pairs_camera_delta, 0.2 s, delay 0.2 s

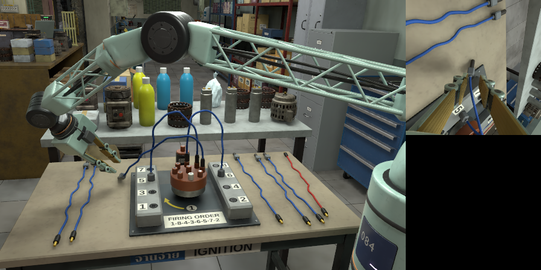R -343 109 1257, 41 54 73, 26 -84 48, 31. Base. Camera 655, 3 -94 -35

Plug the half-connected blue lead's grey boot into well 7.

position x=-4 y=+16 z=-13 rotation rx=+6.1 ry=-3.7 rz=-4.4 | base forward=+0 left=+0 turn_left=+0.0
